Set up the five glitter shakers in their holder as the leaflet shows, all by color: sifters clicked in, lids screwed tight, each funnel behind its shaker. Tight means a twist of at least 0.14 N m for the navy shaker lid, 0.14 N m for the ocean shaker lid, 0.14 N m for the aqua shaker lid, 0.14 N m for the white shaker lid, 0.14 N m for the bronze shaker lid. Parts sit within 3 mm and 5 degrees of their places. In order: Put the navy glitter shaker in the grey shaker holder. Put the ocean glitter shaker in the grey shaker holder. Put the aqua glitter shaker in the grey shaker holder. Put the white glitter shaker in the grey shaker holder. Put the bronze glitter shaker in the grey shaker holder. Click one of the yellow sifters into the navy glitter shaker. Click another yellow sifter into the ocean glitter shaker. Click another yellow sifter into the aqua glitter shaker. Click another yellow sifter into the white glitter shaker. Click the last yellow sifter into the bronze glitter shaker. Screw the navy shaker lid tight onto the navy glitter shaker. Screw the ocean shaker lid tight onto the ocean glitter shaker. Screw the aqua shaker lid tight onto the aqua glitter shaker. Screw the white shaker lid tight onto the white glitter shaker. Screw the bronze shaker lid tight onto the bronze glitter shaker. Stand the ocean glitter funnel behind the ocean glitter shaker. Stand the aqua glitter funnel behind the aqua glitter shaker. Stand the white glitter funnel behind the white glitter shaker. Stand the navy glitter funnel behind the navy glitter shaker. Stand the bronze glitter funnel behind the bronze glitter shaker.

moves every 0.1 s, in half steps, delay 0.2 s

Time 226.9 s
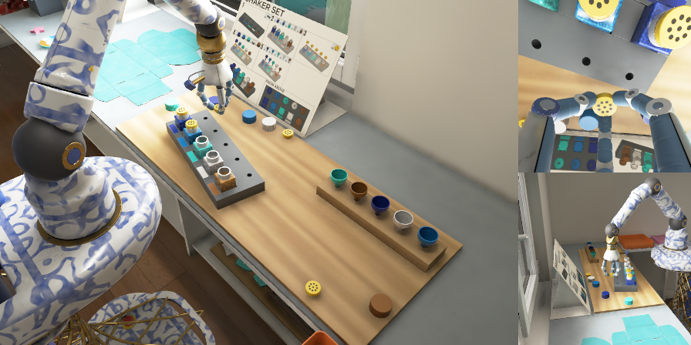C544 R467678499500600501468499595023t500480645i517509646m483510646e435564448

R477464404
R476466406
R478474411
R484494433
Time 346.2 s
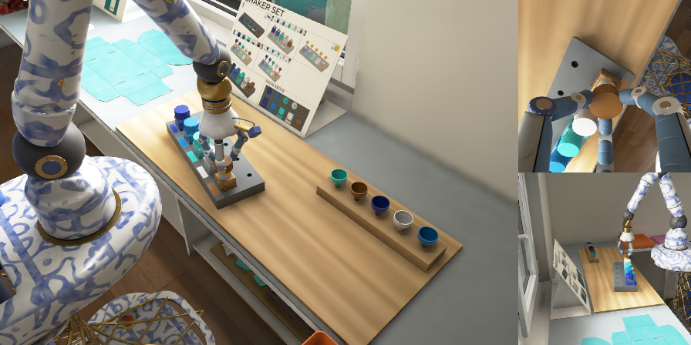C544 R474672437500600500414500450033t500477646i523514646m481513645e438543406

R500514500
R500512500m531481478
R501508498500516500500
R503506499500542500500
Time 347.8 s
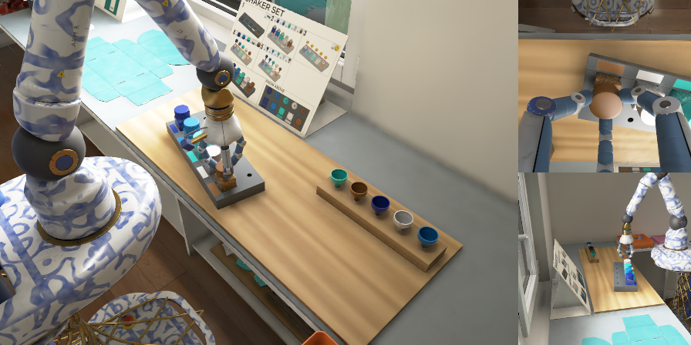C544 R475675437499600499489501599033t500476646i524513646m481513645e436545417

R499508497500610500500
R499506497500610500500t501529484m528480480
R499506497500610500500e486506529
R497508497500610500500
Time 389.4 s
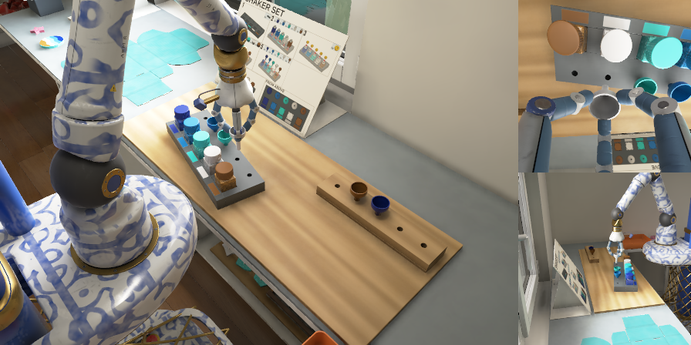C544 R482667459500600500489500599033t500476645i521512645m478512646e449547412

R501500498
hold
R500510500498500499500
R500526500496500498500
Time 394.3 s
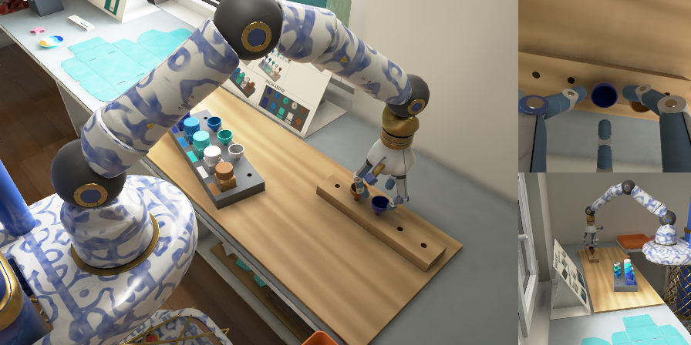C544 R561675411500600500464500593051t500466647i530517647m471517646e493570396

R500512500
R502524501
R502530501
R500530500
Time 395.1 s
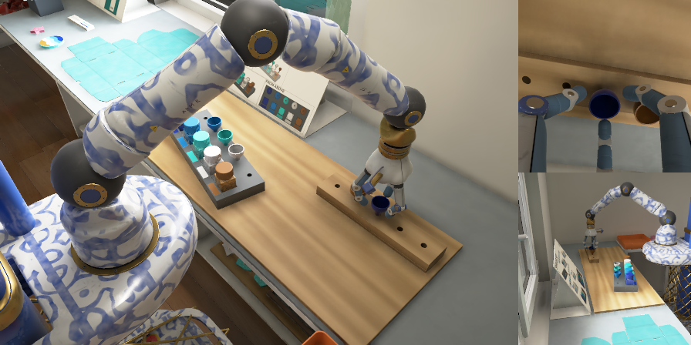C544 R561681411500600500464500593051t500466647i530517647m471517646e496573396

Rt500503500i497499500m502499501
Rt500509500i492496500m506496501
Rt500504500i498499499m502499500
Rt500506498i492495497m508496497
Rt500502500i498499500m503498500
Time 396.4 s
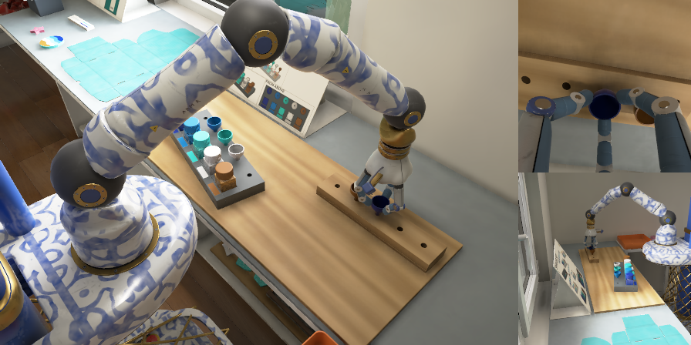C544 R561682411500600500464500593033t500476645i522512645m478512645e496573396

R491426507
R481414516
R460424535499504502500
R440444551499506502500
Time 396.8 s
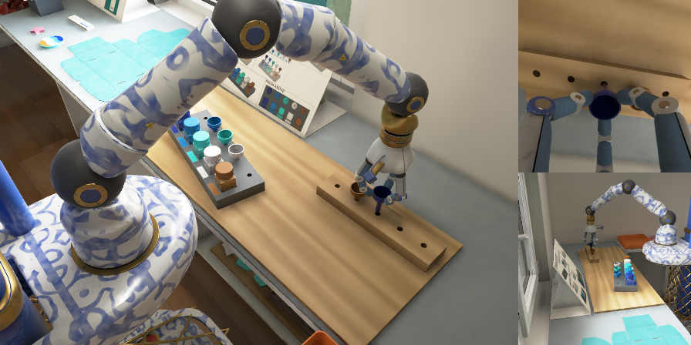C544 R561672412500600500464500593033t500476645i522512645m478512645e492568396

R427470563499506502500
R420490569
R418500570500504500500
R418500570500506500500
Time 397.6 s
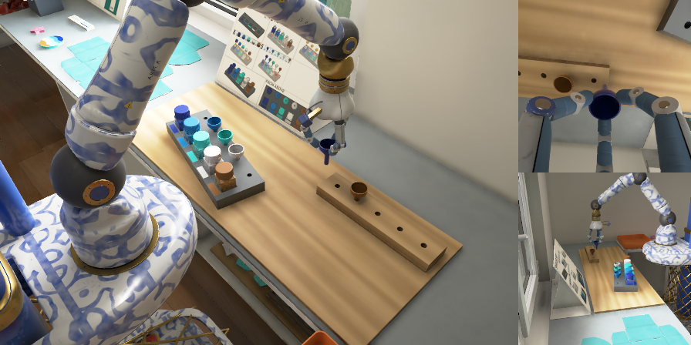C544 R532659437501600500471500596033t500476645i522512645m478512645e471553403

R418500570500506500500
R420502569500504500500t500512495i479492490m521492490
R420502569501504503500
R419502571501506503500
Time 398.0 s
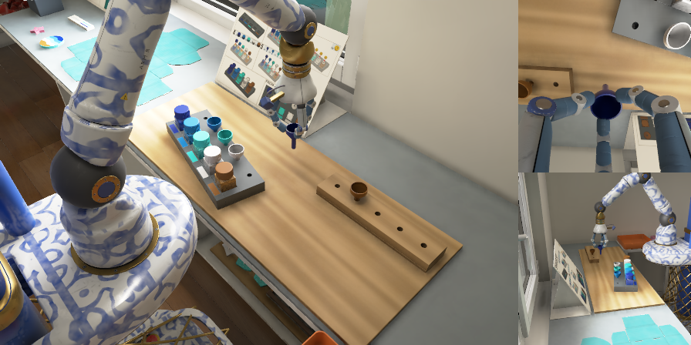C544 R514660453501600500475501597032t500478644i523510645m477511645e462551409

R418500570501506503500t500510496i478494490m522494490
R418500570500506500500
R420502569500506500500
R419502571502506501500i477495490
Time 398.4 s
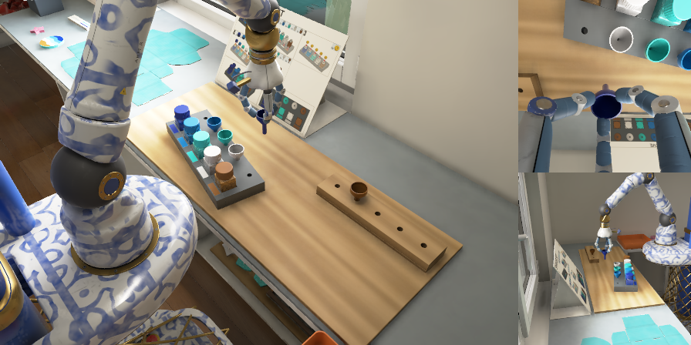C544 R497660468500600500479500598032t500479644i523510645m478511645e456551415

R419500571502504501500
R418500570500504500500
R418502568499506502500
R420504569501506503500t500508497i477495490m523494490
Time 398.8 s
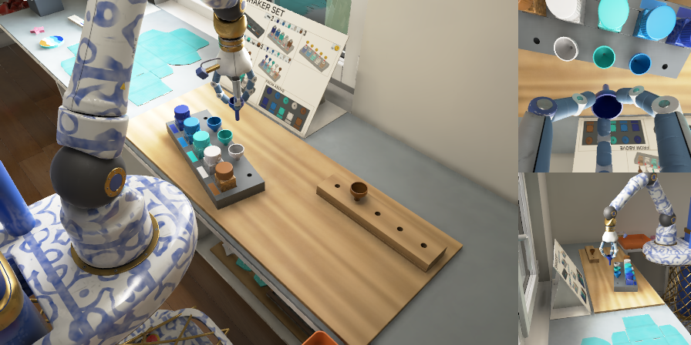C544 R479661483500600500483500599032t500479644i523511645m477512645e449553422

R424512566502504501500
R431522558502504501500
R455536538t500507497m523494490
R481542516
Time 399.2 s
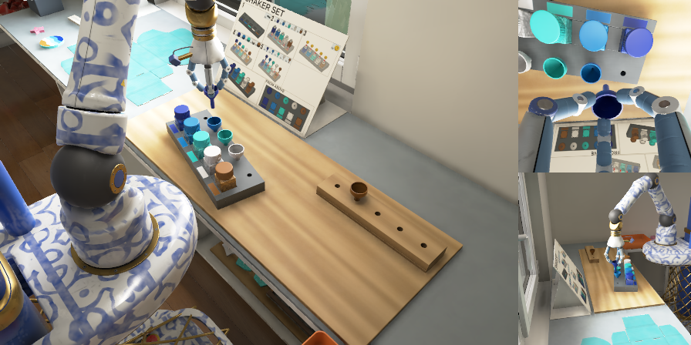C544 R462662498500600499487501599032t500479644i522512645m477512645e443558431

R496528505m524495489
R500510500t500506497
hold
Rt500506498i476495490
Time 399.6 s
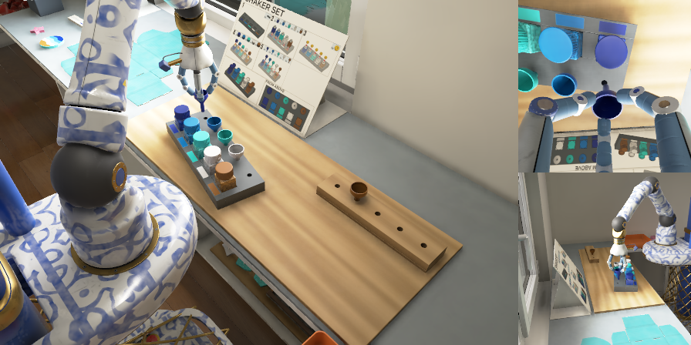C544 R456669504500600499488501599032t500480644i522512645m477512645e441563437

R502502501
R505514498504500500500t500505498i476495489
R509528495506500500500
R506526496
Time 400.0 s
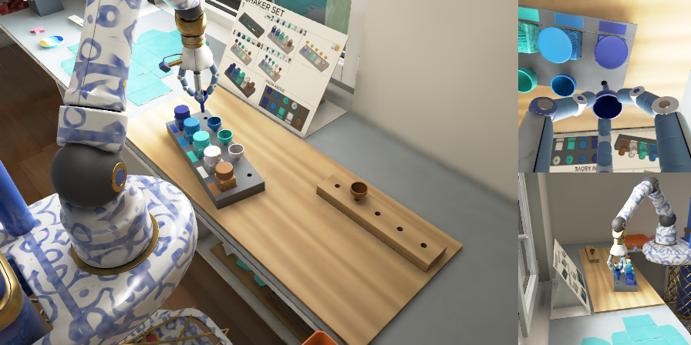C544 R456670504500600500488500599032t500480644i523512646m478513645e442563436

R503518499i475495489m524495489
R500512500
R501512498t500504498i475496489
R500508500
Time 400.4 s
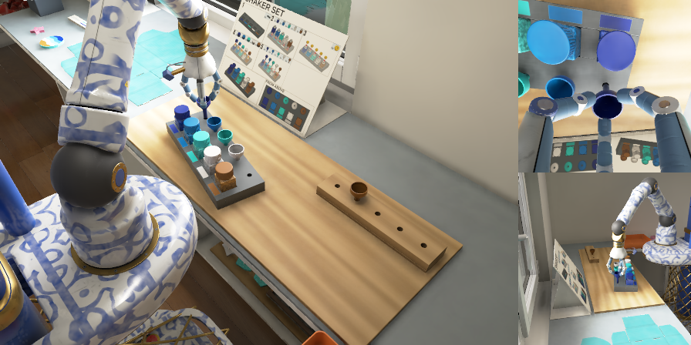C544 R457675503499600502488498599032t500479644i523512646m478513645e443564437

hold
Rt500504499
Rt500503499
R500502500
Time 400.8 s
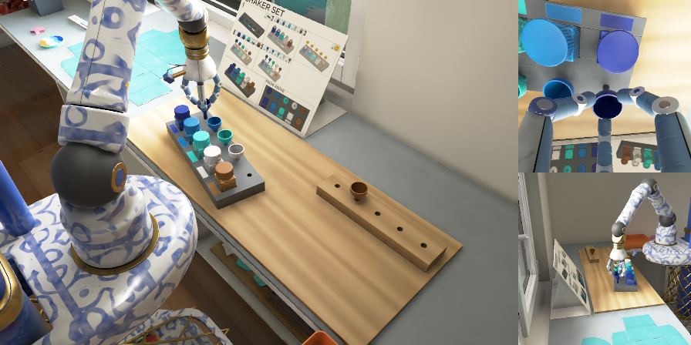C544 R457676503499600502488498599032t500479644i523512646m478513645e443565438

R500512500m525496489
R500522500
R501524498
R501522498e492510510
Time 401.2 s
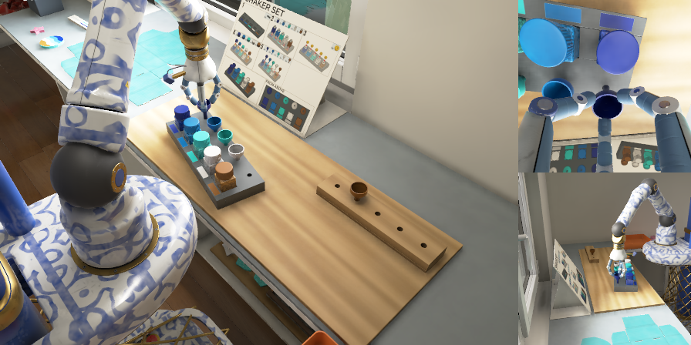C544 R457678503499600502488498599032t500479645i523512646m478513645e443566438

Re491506505
R500504500
hold
hold
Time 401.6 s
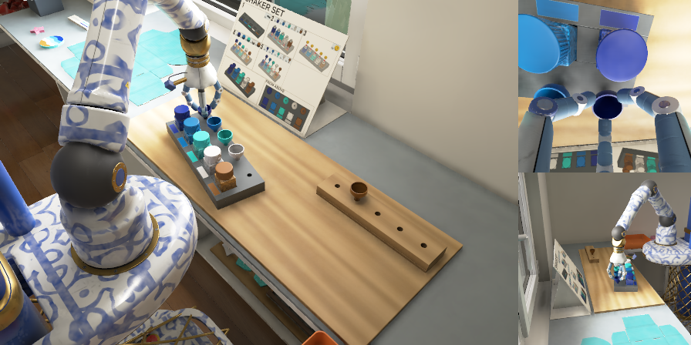C544 R457682503499600502488497599032t500479644i523512646m478513645e442568440

R500500500t500502499i483493492m519496492
Rt500501500i493499498m507499498
R500500500t500499500i500501500m499500500
R500496500t500499500i500502500m499501500
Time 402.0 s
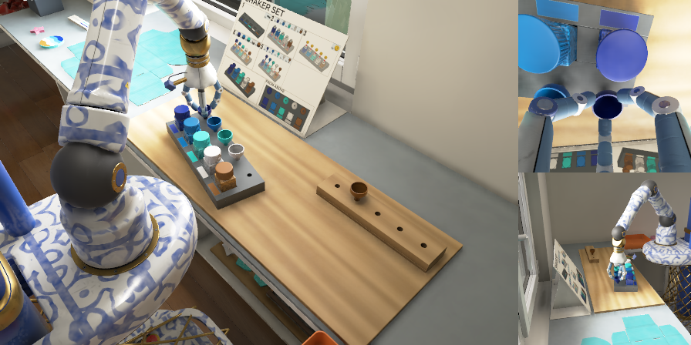C544 R457682503499600503488497599032t500479644i523512646m478513645e442568440

R501478498498500499500t500498500i501502500m499501500
R504458495496500498500t500497500i501502500m499501500
R524448479496500498500t500493500i504503500m496503500
R548450461t500492501i505503500m495503500
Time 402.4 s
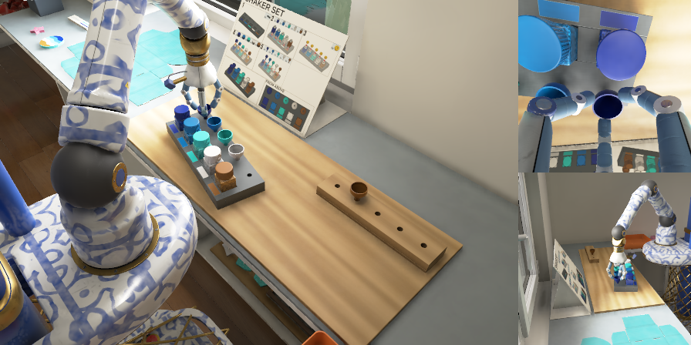C544 R457680503500600502488498599037t500478645i525513646m476514646e442567439

R568468444t500493501i503502500
R576488434t500495502m498501501
R581498434t500497501i500501501
R582500432
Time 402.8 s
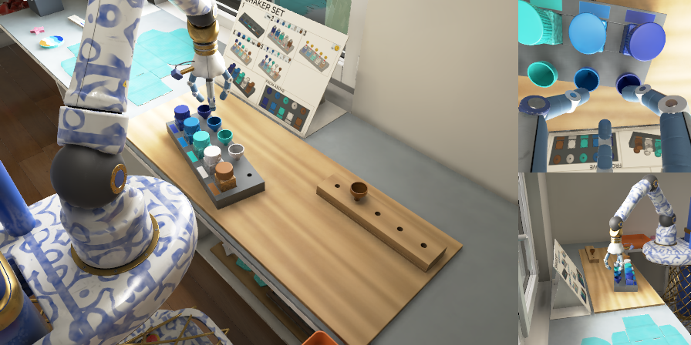C544 R466670495500600501488499599049t500469645i529516646m471517646e445560432

R582500432t500499500
R580500431
R580498431
R580498431
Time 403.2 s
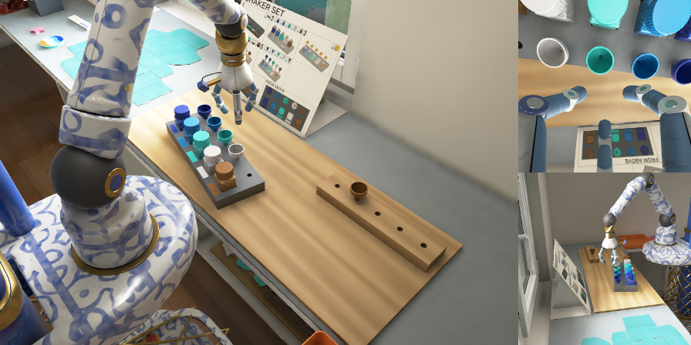C544 R484670480500600501488499599052t500467646i529517647m471517647e453556424

R580500431
R581500434
R582498432498500499500
R582498432
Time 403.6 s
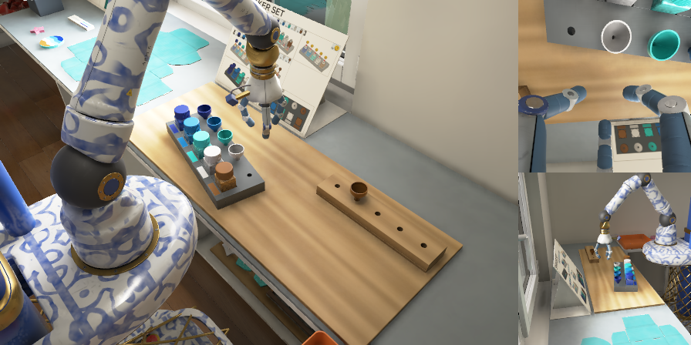C544 R501670466500600501488499599052t500466646i529517647m471517647e461555417

R582500432
R580500431
R580500431
R580498431
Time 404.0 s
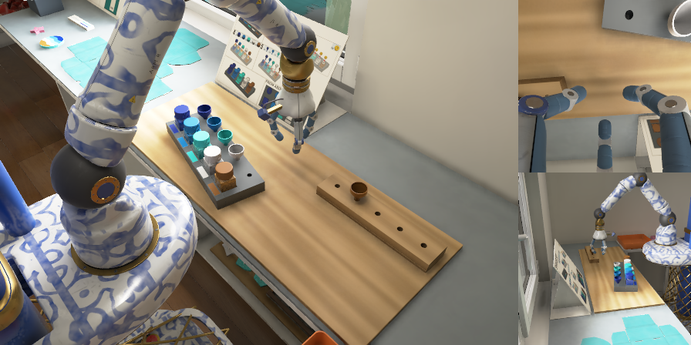C544 R518670451500600500488500599052t500466646i529517647m471517647e469556411

R581498434e536516480
R579500433
R578500435
R573504437
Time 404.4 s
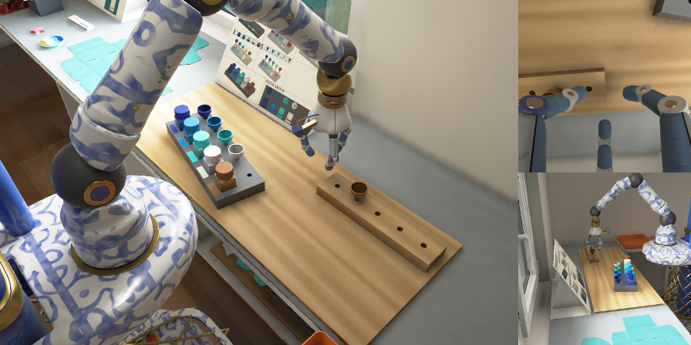C544 R536670436499600500488500599052t500466646i529517647m471517647e478559406

R550520456
R526532478
R509524493
hold
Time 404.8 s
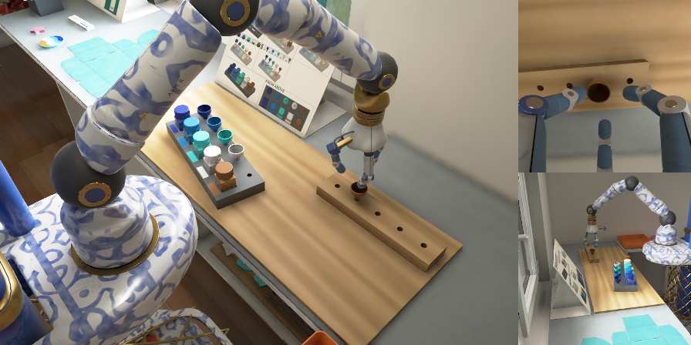C544 R550672423499600500488500599052t500466646i529517647m471517647e486564401

hold
hold
R502514501
R502526501
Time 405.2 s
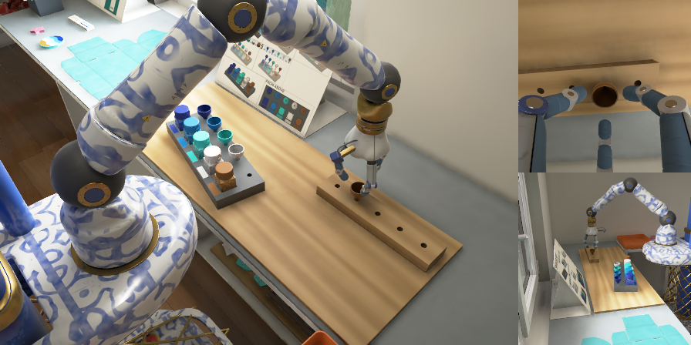C544 R551675422499600500488500599052t500466646i529517647m471517647e488566401

R501530503
R499528502
R500516500
hold
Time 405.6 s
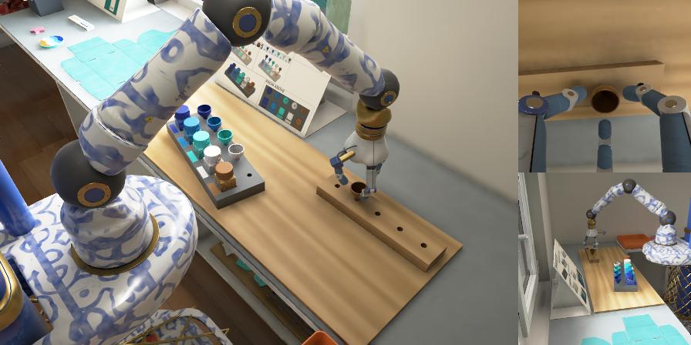C544 R552679423499600500488500599052t500466646i529517647m471517647e490568402

R500500500
hold
Rt500503500i497498500m503498500
Rt500508500i492495500m508495500
Rt500504500i498499499m502498499
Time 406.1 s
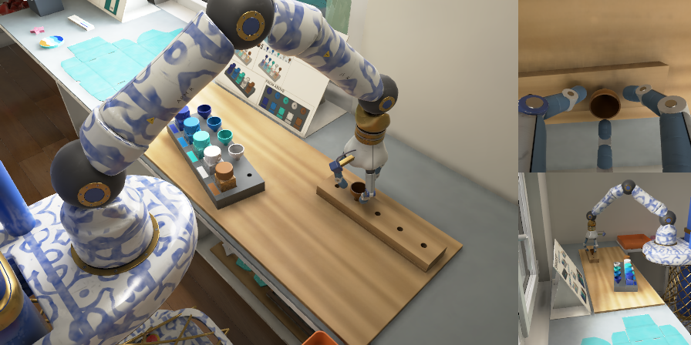C544 R552681423500600500488500599052t500466646i529517647m471517647e490569402

Rt500506498i492495497m508495497
Rt500502500i498498500m502499500
Rt500504501i497498501m503499501
Rt500502500i497499500m502499500
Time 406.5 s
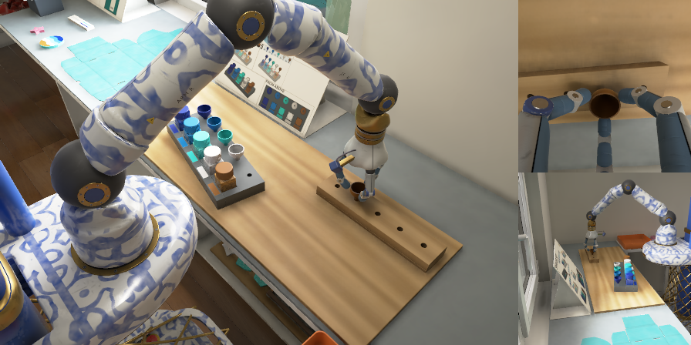C544 R552681423500600500488500599037t500473646i523513645m477513645e490569402

Rt500508496i488494494m512493494
Rt500514493i481489489m519488489
Rt500515493i481489489m520488489
R498496499i482489491m519490491
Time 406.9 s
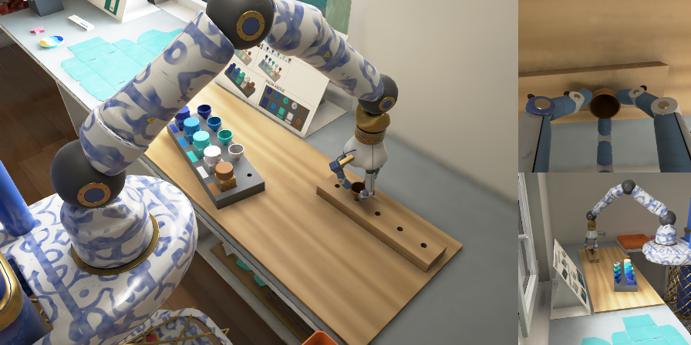C544 R552681423500600500488500599034t500474646i521513646m478512646e490569402

R498478499
R497454501
R488432504
R473420508
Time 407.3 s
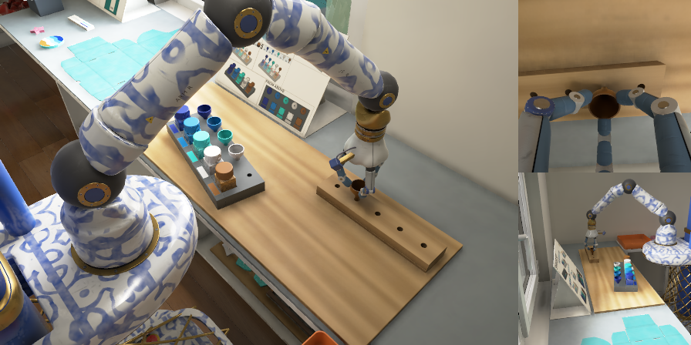C544 R551678423500600500488500599033t500475645i521512645m479512645e490568402

R445434519498500499500
R422458527
R409478532500500500500
R405486533
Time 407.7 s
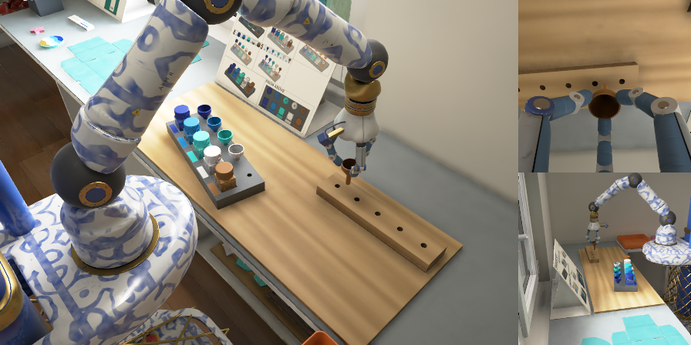C544 R543664426501600500488500599033t500475645i521512645m479512645e480559400

R402490534
R402490534
R404490534
R405490533
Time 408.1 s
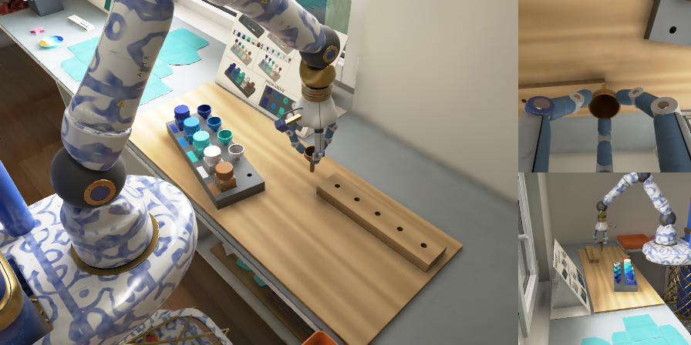C544 R522661433501600500488500599033t500475645i521512645m479512645e467550400

R403490532
R405496533
R417518529
R435540523
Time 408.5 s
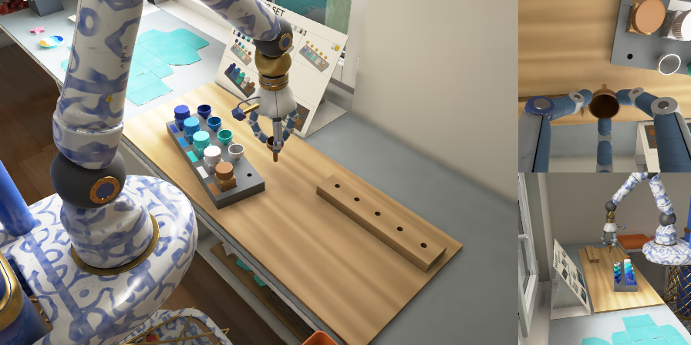C544 R502659440502600500488500599033t500475645i521512645m479512645e455544399

R462550515
R483546506m518489491
R496528500
hold
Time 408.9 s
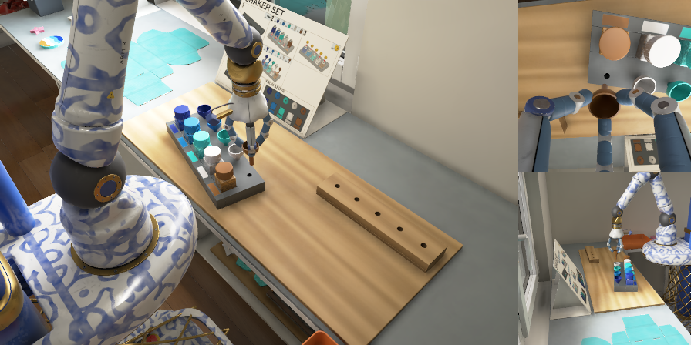C544 R490667444501600500488501599033t500475645i521512645m479512645e452544402

hold
hold
R497516501499500502500
R495530502
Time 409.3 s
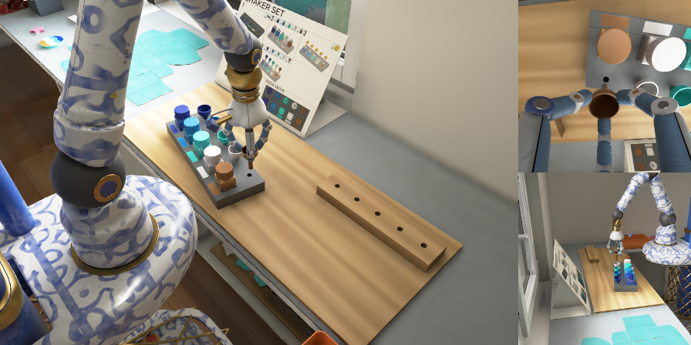C544 R490670444501600500488500599033t500475645i521512645m479512645e454545404

R497528503499500502500
R497518501
R500512500
R500512500
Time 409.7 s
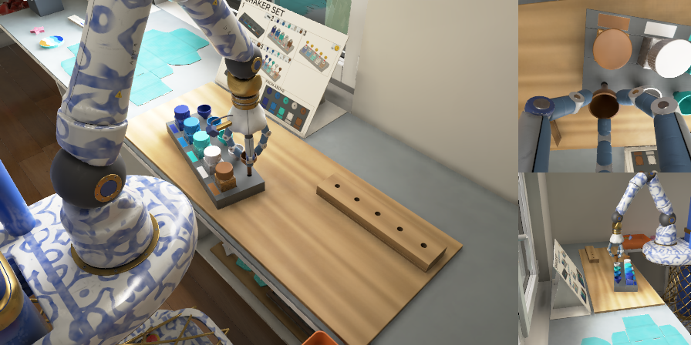C544 R489675445499600499488501599033t500475645i521512645m479512645e456547407

R501508498
hold
R500500500
hold
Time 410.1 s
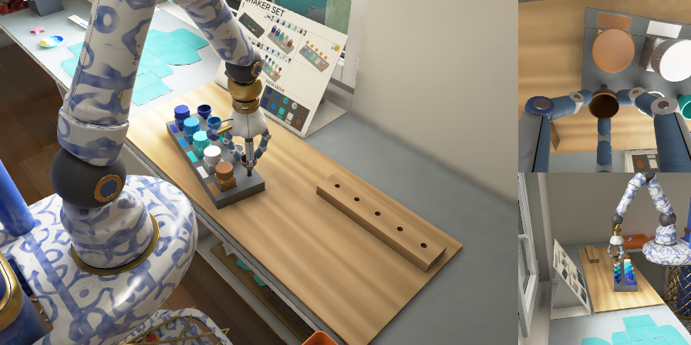C544 R489677444499600499488501599033t500475645i521512645m479512645e458549408

R500502500
R500510500
R500520500
R500524500
R500522500
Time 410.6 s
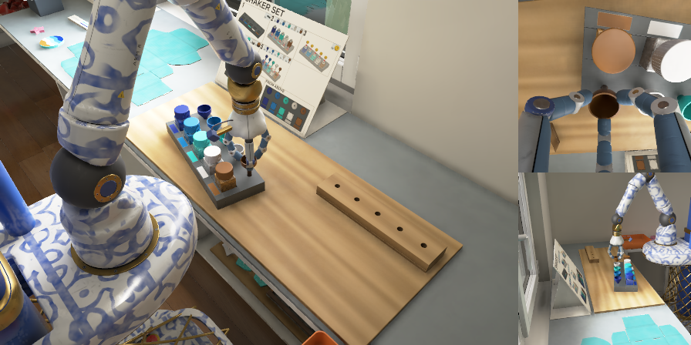C544 R489678444499600499488501599033t500475645i521512645m479512645e458549409

R500514500
hold
hold
hold
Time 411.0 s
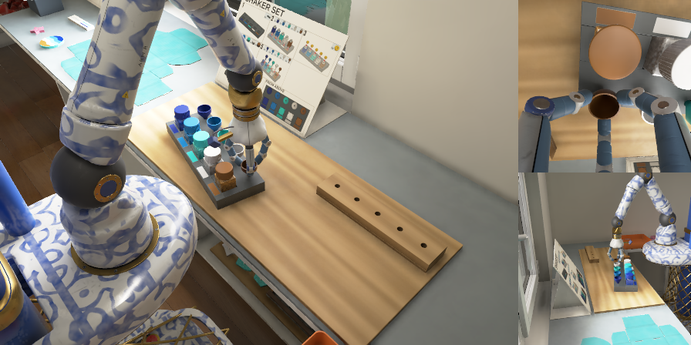C544 R489682444500600499488501599033t500475645i521512645m479512645e460551411

R500502500t500507497i491494496m509494496
R500500500t500500501i499500500m501500500
Rt500499500i501500500m499501500
R500496500t500499500i501501500m499501500
R499478497t500499499i501501500m499501500
R499454497501500498500t500498500i502501500m498501500
R497430497t500491500i509505500m492505500
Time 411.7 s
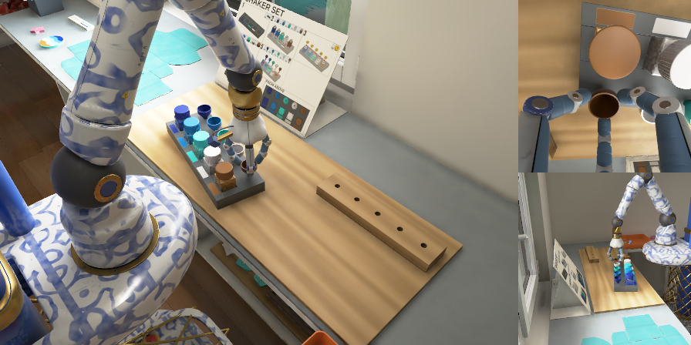C544 R489681445499600499488501599038t500472646i523513646m477513646e460551411

R495412496t500491501m491505501
R493404491i507504501
R488400487
R484402481t500499500m498501500
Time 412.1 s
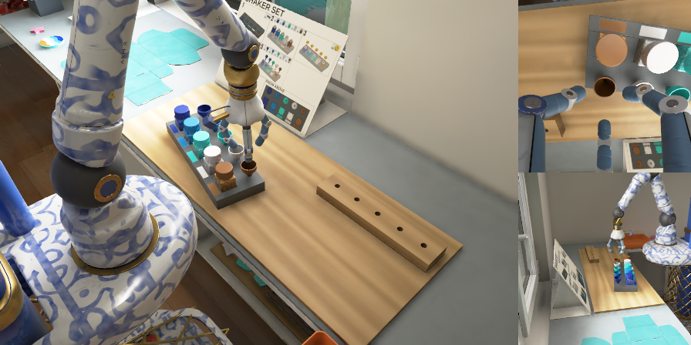C544 R488665444501600500488500599054t500464646i530517646m470517646e452544403

R481406477t500499500i501501500m499501500
R484424481
R488444487
R494470493
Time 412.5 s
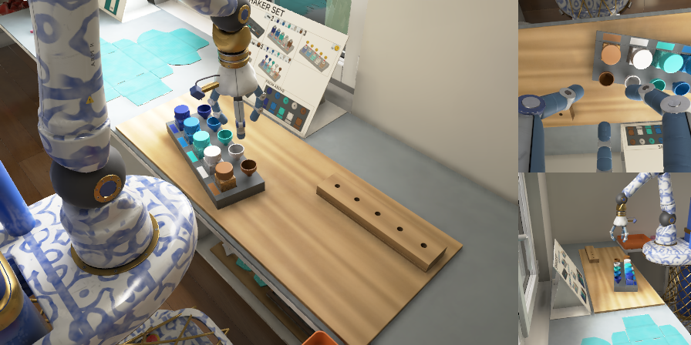C544 R485645440501600500488500599059t500463646i532519647m467519646e440538389

hold
hold
R500500500
hold
